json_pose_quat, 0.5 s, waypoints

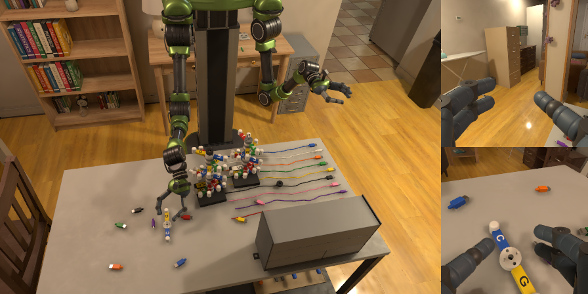R 842 -365 830, 70 -51 -50, -47 -85 22, 44, tips 0 -31 145, 12 30 146, -12 30 147. L 570 435 1099, 81 58 -2, 57 -81 -14, 44, tips 0 31 146, 12 -30 147, -12 -30 147. Base. Camera 1475 -298 1837, -68 15 -72, 19 98 2
{"right": {"position": [0.842, -0.365, 0.830], "rotation": [0.215, 0.850, -0.163, 0.452], "gripper": 0.044, "thumb": [0.000, -0.031, 0.145], "index": [0.012, 0.030, 0.146], "middle": [-0.012, 0.030, 0.147]}, "left": {"position": [0.570, 0.435, 1.099], "rotation": [0.258, -0.694, -0.170, -0.650], "gripper": 0.044, "thumb": [0.000, 0.031, 0.146], "index": [0.012, -0.030, 0.147], "middle": [-0.012, -0.030, 0.147]}, "base": [0.000, 0.000, 0.000]}

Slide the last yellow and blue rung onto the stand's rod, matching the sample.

{"right": {"position": [0.850, -0.370, 0.781], "index": [0.012, 0.029, 0.146]}, "left": {"index": [0.012, -0.029, 0.147]}}
